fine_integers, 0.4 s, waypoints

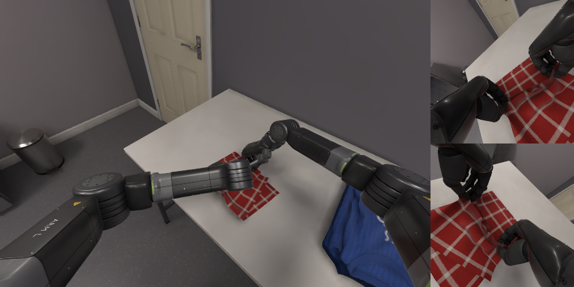R 548 -175 867, -16 -10 -98, 57 80 -18, 0, tips 16 43 122, 21 58 125, 4 59 124, -12 54 122, -28 56 109. L 470 -51 890, 3 -6 -100, -87 -48 0, 0, tips 16 -43 122, 21 -57 125, 5 -56 124, -12 -54 122, -28 -55 109. Base. Head -3 45. Camera 75 -6 1486, 71 -4 -71, -5 -100 0
54778,-17502,86735,-9212,-28700,2250,20,1646,4300,12197,2139,5789,12524,375,5851,12407,-1249,5357,12179,-2799,5618,10933,46965,-5082,88965,26745,-15751,925,0,1572,-4346,12180,2096,-5710,12504,460,-5626,12376,-1237,-5357,12160,-2796,-5522,10929,0,0,0,-513,7805

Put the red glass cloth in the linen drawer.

55743,-17111,87925,-9288,-29304,-233,0,1728,5522,11681,2061,4795,12171,397,5498,12255,-1250,5436,12179,-2786,5701,10934,46972,-5065,88960,26748,-15751,922,0,1705,-5243,11835,2013,-4967,12212,463,-5476,12309,-1238,-5350,12161,-2790,-5588,10930,2,23,3,-511,7811
